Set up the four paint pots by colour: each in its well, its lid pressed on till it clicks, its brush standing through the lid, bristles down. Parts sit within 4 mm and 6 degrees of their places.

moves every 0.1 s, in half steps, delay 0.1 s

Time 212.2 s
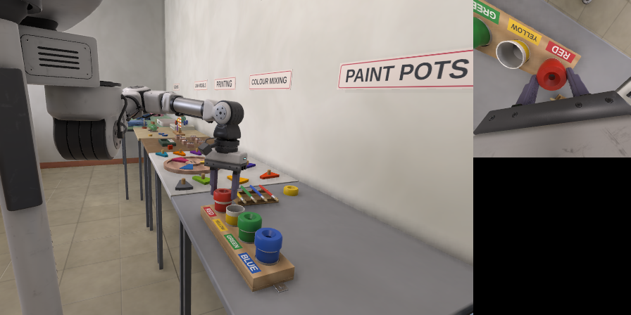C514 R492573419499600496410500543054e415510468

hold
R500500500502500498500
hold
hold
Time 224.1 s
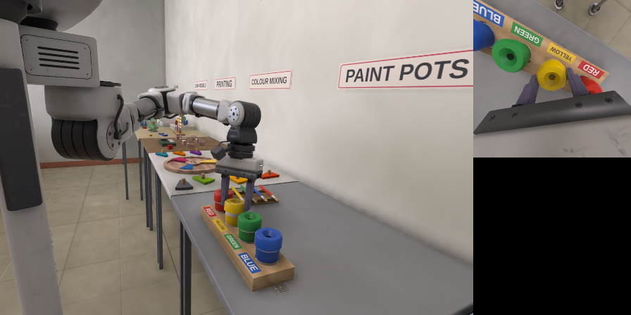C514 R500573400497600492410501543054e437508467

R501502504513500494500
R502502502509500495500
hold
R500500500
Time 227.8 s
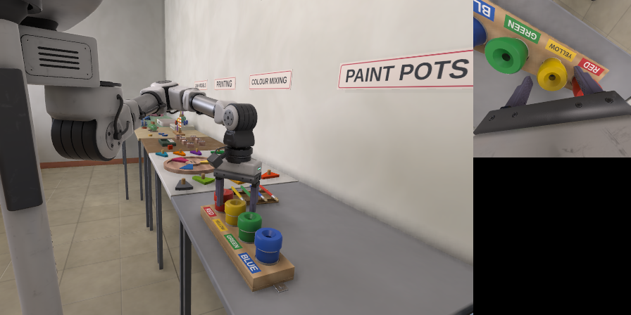C514 R500574401500600500410500543082e439505466

hold
R500486500
R500470500
R502446502496494499500
R505434509494486499460
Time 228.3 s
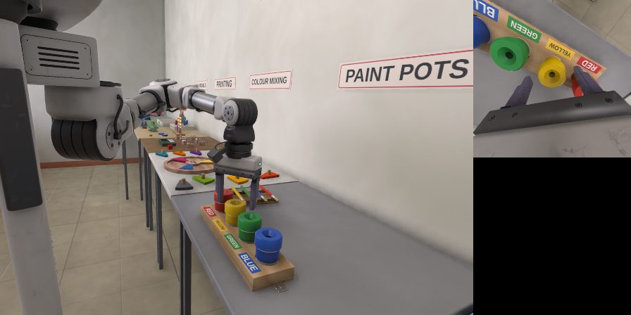C514 R500568401500600500409500542082e438503466

R516448541492478501460
R528476574491472503460
R539504598489470502500
R542516604490470500500
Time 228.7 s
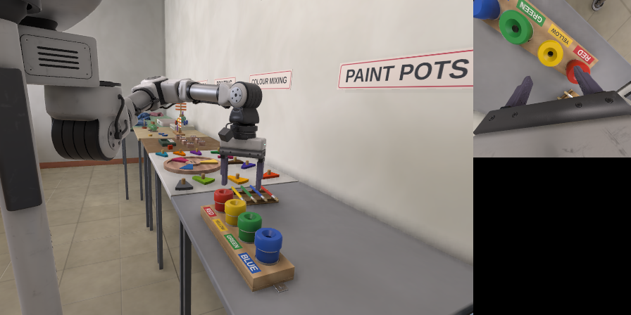C514 R505562413500600493403501525072e430504467

R542522604490470498460
R542524604490470500472
R542524604492470501500
R541524606492470501500
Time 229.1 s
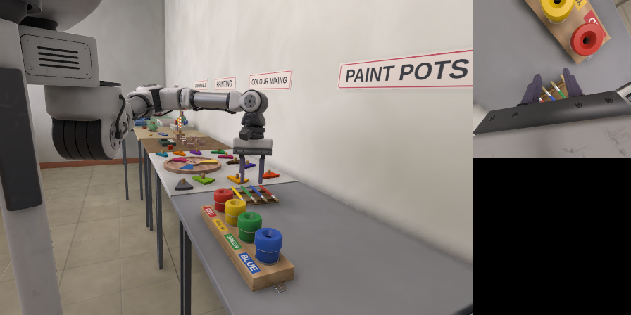C514 R514566434501599486400502505037e426510469

R542524604492470499500
R542524604490470498500
R542524604490470500500
R542526600490472500500
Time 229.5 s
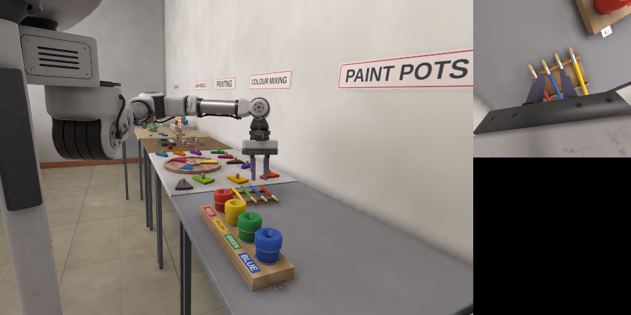C514 R520571453505598480401502486029e427514469

R538530587492474501500
R531534572494478499500
R521532546498486500500
R513528522500494500500
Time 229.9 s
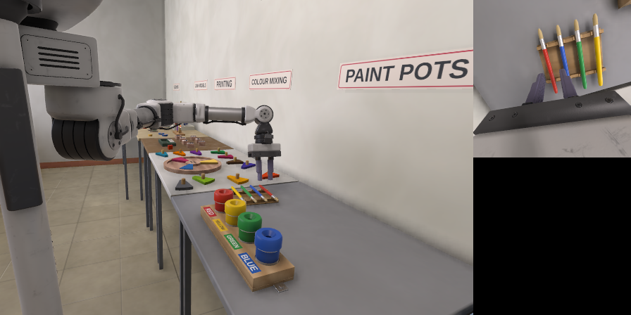C514 R527577470508597475405500469029e434521469

R505516507
hold
R500500500
hold
hold
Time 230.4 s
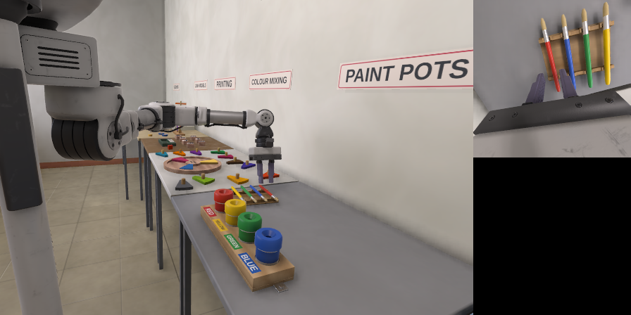C514 R528580471508597476405500468029e435522469

R497500508
R491498519
R485498532500498500500
R481500539
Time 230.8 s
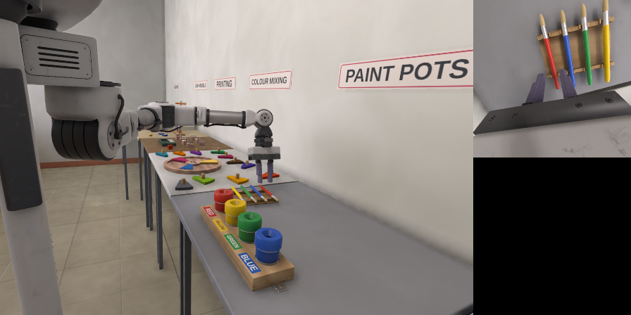C514 R527579474508597476405500468029e434522469

R484500536
R490500527
R496500513
hold
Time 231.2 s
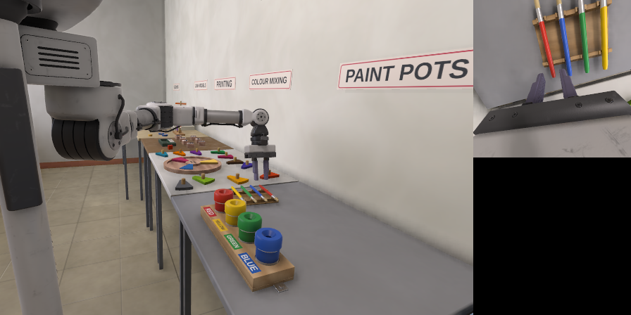C514 R524579480508597475405500468029e433522469

hold
R500508498
R501518496
R501530494
R501536492
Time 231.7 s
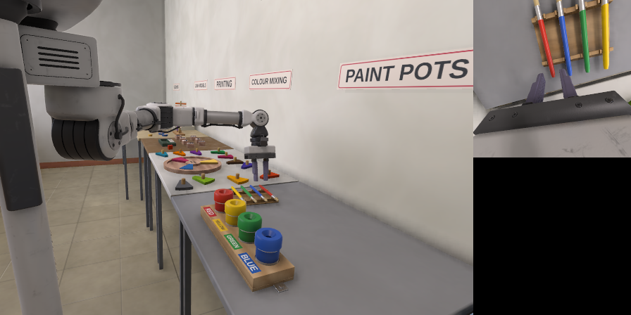C514 R524582480508597476405500468029e433524469

R501532492500498500500
R501524494
R501512496
hold
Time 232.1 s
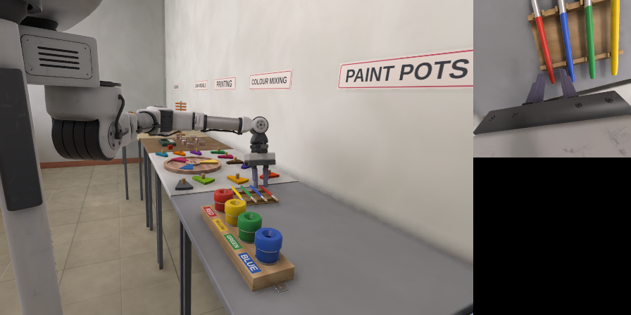C514 R524588478508597476406500467029e433526469

hold
R500500500500500500479
hold
hold
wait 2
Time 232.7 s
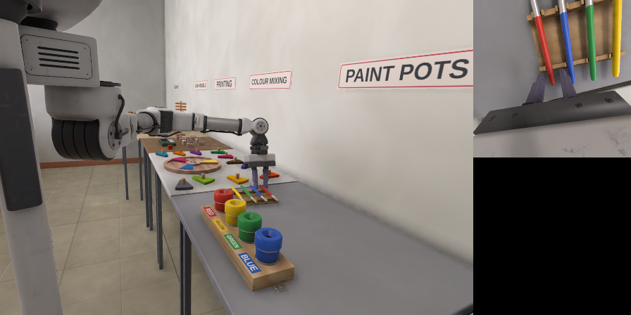C514 R524588478508597476406500467015e432526469

hold
hold
hold
R500486500500500500497
R500470500
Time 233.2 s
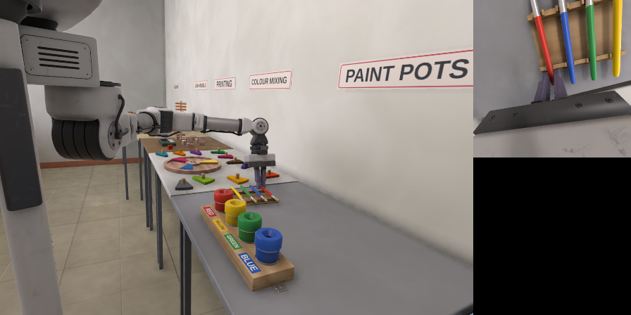C514 R524588478508597476406500467009e433526469

R500456502501492508500
R498454502501484516500
R496452501502478525500
R494452499501476529500
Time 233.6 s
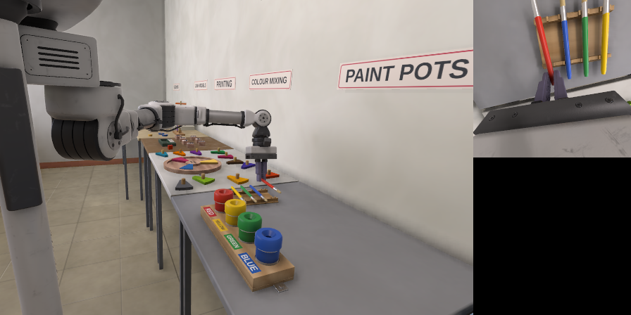C514 R524578478501597477409491458008e436519469

R494450501501472531500
R494450499501472529500
R494448499503472529500
R493448495503472529500
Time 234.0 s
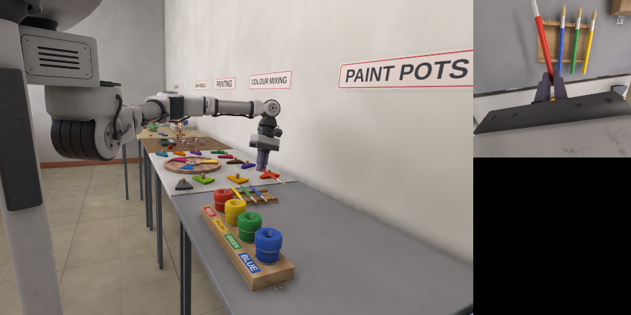C514 R523568478486596477423475442008e445511466

R490450488504468527500
R485452479502466523500
R483454471501464516500
R481458467502462512500
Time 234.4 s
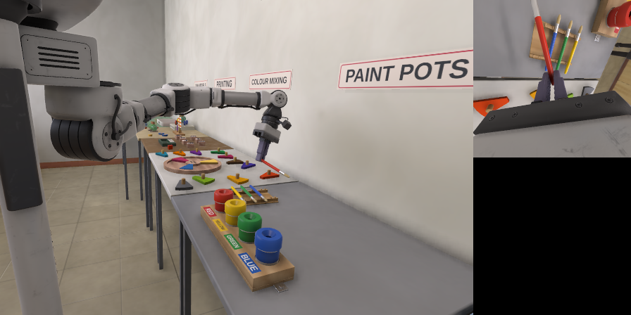C514 R521559475477594475440466428008e448507464

R480462462500460510500
R481468458499460508500
R481472458494460509500
R481476458492462511500
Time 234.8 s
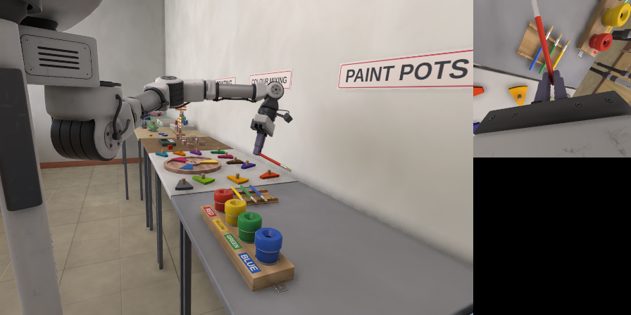C514 R516551466479592467468462413008e441501465

R481478458490464514500
R481480458490464514500
R481482458487464516500
R480484460487464518500
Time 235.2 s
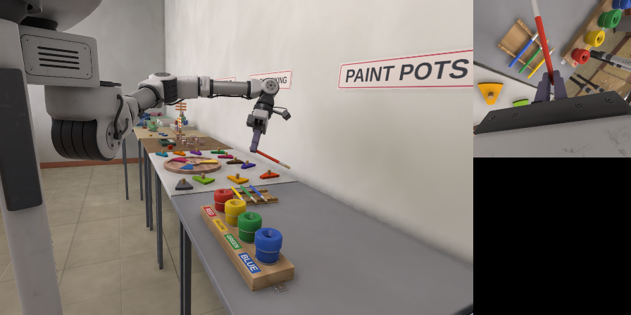C514 R512547458480587456495454412008e436499465

R482486463487466520500
R482486463486468522500e486488498
R482486463486470524500
R482486463486472524500
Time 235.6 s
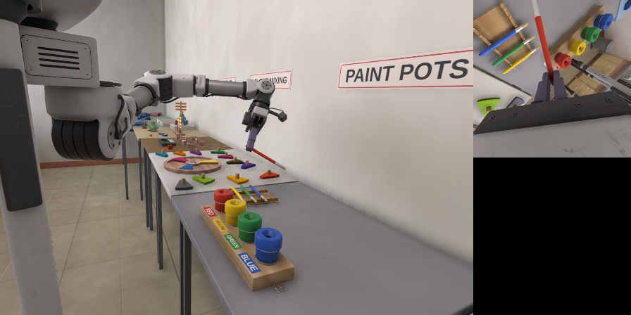C514 R509544450479579443522447418008e433497465

R482486463486472526500
R482486465485474528500
R482486465485476530500
R482486465485476530500
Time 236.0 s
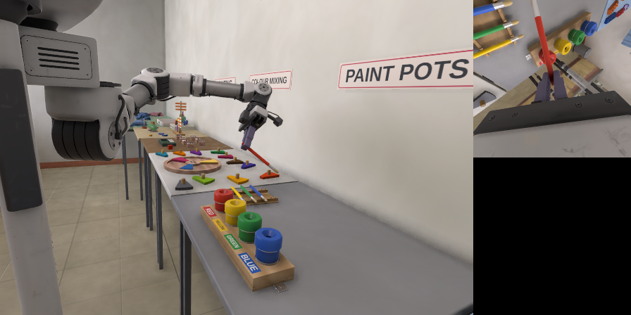C514 R505542443476569432546446430008e431496465

R482484465487478532500
R480484464487480532500
R480484462488482535500
R480486464488484537500
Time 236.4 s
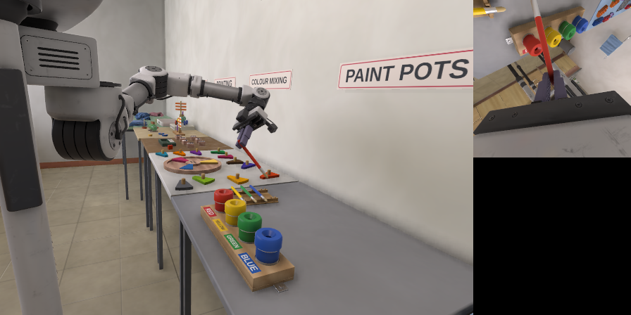C514 R501539436473556422567453443008e429495464

R480486464490488537500e498504502
R480484464490490537500e497514506
R478484464492494539500
R477484466494498539500e508506501
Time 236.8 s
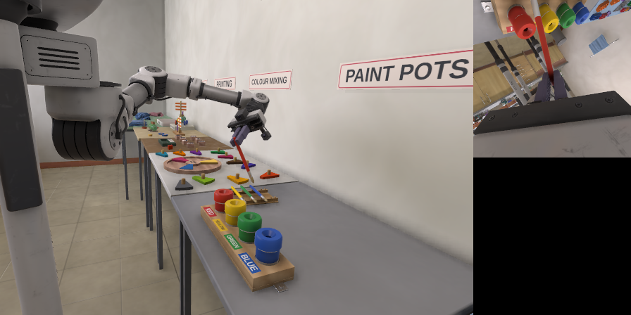C514 R497535428466543416581469451008e429496465

R477486466497504540500e510514504
R477488468498506538500e516510503
R479488468498502534500e511496498
R483490469499496528500e498498500
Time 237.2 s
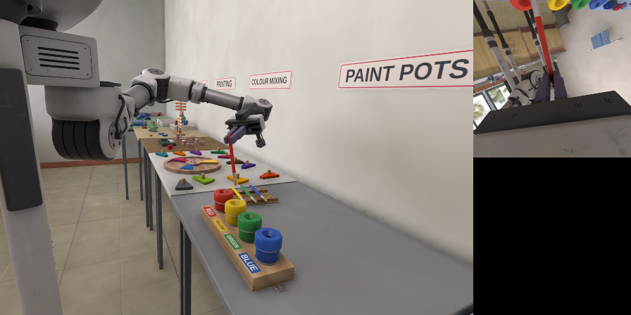C514 R492533422454531417586491449008e431496465

R488494476501492520500e487508504
R492498485500492512500e485514506
R497500491e491512505
R499500496500498502500e496504501
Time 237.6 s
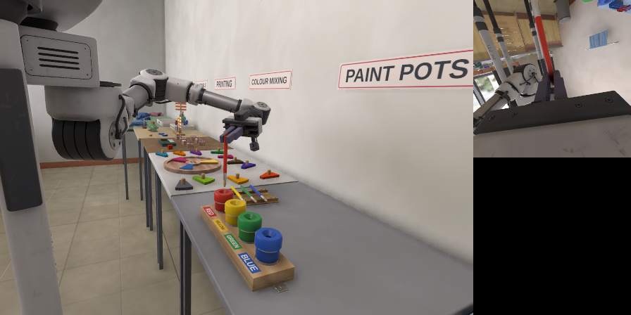C514 R491532418455526415588500453008e429498465

hold
hold
hold
R500512500
R502522500
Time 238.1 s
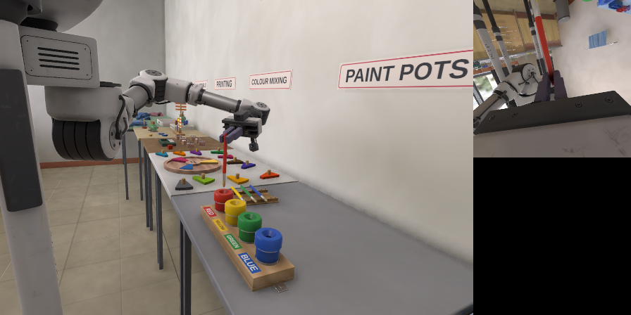C514 R491532418455526414589500453008e429498465

R502530500
R502532502
R500534500
R500536500
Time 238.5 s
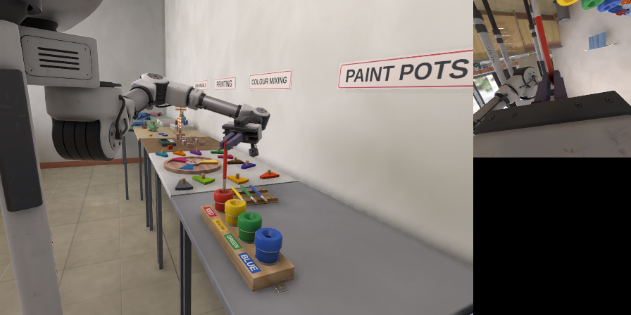C514 R491538418455526414589500453008e430502467

R500546500
R500556500
R500556500
R500550500
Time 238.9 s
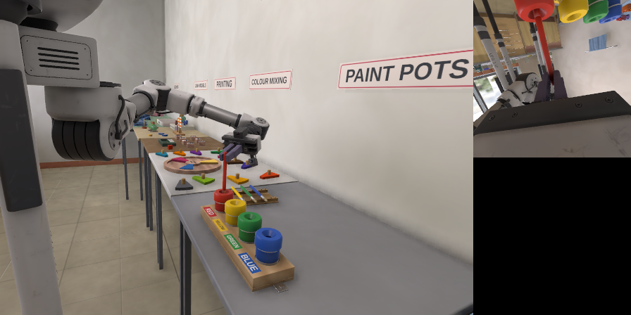C514 R491548418455526414589500453008e431508468

R500536500
R500524500
R500512500
hold
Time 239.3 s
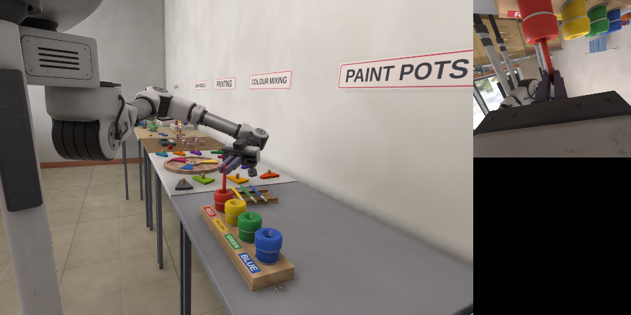C514 R491554418455525414588500453008e432511468

R500506500
hold
hold
R500506500500500498521
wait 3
